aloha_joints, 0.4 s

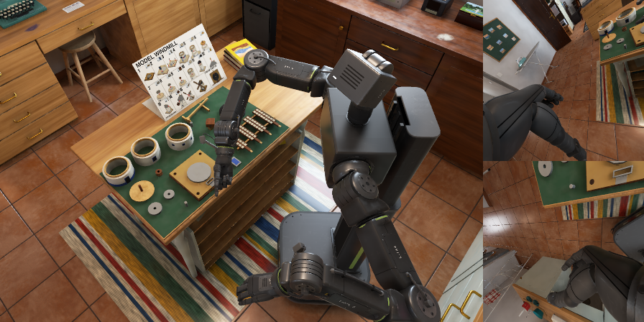R joints 90 29 -102 105 -72 23 -30, 467 127 252, 1 100 6, 10 6 -99, 29, tips 13 11 105, 13 68 106, 5 37 63, -8 34 56, -17 33 50. L joints -64 63 92 128 89 -81 11, 318 469 304, 0 0 -100, -100 0 0, 81, tips 13 10 103, 18 -89 104, 3 -90 105, -11 -90 102, -24 -88 86. Torso joints 685. Base. Camera 320 749 1226, 6 -60 -80, -100 -5 -3
[-1.123, 1.106, 1.609, 2.228, 1.548, -1.413, 0.190, 1.00, 0.013, 0.010, 0.103, 0.018, -0.089, 0.104, 0.003, -0.090, 0.105, -0.011, -0.090, 0.102, -0.024, -0.088, 0.086, 1.579, 0.504, -1.777, 1.830, -1.261, 0.401, -0.525, 0.36, 0.013, 0.011, 0.105, 0.013, 0.068, 0.106, 0.005, 0.037, 0.063, -0.008, 0.034, 0.056, -0.017, 0.033, 0.050, 0.685, 0.000, 0.000, 0.000]

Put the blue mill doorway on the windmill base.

[-1.123, 1.106, 1.609, 2.228, 1.547, -1.413, 0.191, 1.00, 0.013, 0.010, 0.103, 0.018, -0.089, 0.104, 0.003, -0.090, 0.105, -0.011, -0.090, 0.102, -0.024, -0.088, 0.086, 1.563, 0.548, -1.831, 1.884, -1.260, 0.223, -0.232, 0.37, 0.013, 0.011, 0.105, 0.013, 0.068, 0.106, 0.005, 0.037, 0.063, -0.008, 0.034, 0.056, -0.017, 0.033, 0.050, 0.685, 0.000, 0.000, 0.000]
